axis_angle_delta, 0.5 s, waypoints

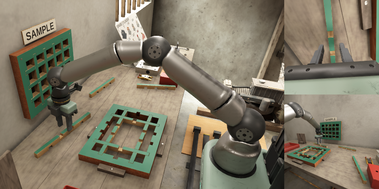R 701 20 50, 0 0 -100, -97 25 0, 40. Camera 253 676 690, 17 -83 -53, -97 -25 7

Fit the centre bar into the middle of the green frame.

position: 0.1 0.0 -3.4; rotation: 0.04 -0.96 -0.28 0.1
